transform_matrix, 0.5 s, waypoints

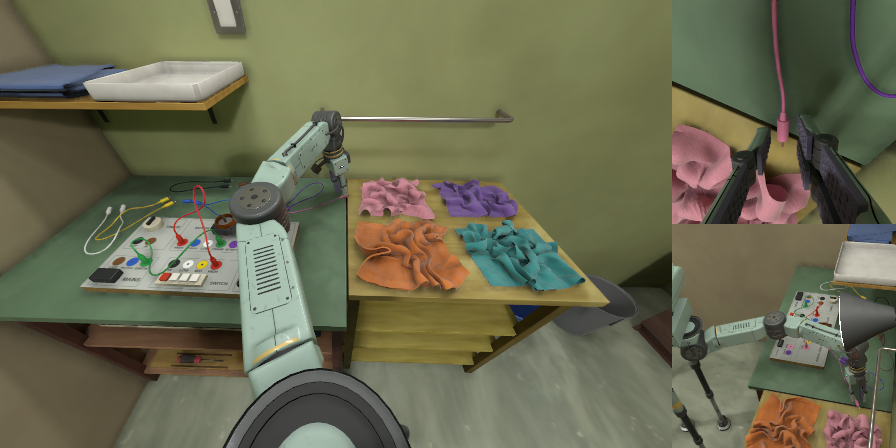R 908 -162 43, 6 -21 -97, 96 27 0, 26. Base. Camera 237 -15 513, 72 -13 -69, -18 -98 0
matrix: -0.266 0.962 0.059 0.908 0.938 0.273 -0.215 -0.162 -0.223 -0.002 -0.975 0.043; gripper: 0.026
base: 0.000 0.000 0.000

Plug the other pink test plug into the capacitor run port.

matrix: -0.254 0.967 0.013 0.905 0.966 0.255 -0.042 -0.159 -0.044 0.002 -0.999 0.023; gripper: 0.020
